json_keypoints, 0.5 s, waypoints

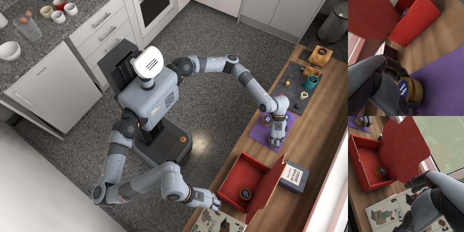R 544 -264 250, 12 -17 -98, 84 54 1, 96, tips 17 -13 122, 29 106 123, 6 107 125, -18 107 121. L 680 261 33, 31 8 -95, -43 90 -6, 51, tips 17 -14 124, 27 -81 124, 6 -81 124, -13 -40 65. Base. Camera 536 -339 1175, -31 30 -90, 79 61 -6
{"right": {"points": [530.1, -242.8, 367.3, 495.6, -295.0, 249.6, 593.0, -232.1, 250.3], "thumb": [16.9, -12.8, 121.9], "index": [29.1, 106.0, 123.5], "middle": [5.6, 107.1, 124.6], "ring": [-18.0, 106.9, 121.0]}, "left": {"points": [643.5, 250.6, 147.0, 664.8, 292.7, 31.1, 695.6, 228.8, 35.3], "thumb": [17.0, -13.5, 123.9], "index": [26.6, -80.6, 124.5], "middle": [5.6, -81.4, 124.2], "ring": [-13.1, -40.2, 65.2]}, "base": [0.0, 0.0, 0.000]}

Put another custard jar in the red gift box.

{"right": {"points": [530.1, -243.0, 367.3, 495.6, -295.2, 249.6, 593.1, -232.3, 250.3], "thumb": [16.8, -12.7, 121.9], "index": [29.1, 105.9, 123.5], "middle": [5.6, 107.0, 124.6], "ring": [-18.0, 106.8, 121.1]}, "left": {"points": [640.2, 236.8, 165.6, 665.6, 270.9, 50.1, 688.3, 221.6, 53.4], "thumb": [18.1, -33.2, 120.8], "index": [25.6, -69.2, 123.9], "middle": [5.6, -68.2, 122.4], "ring": [-13.2, -40.3, 59.2]}}
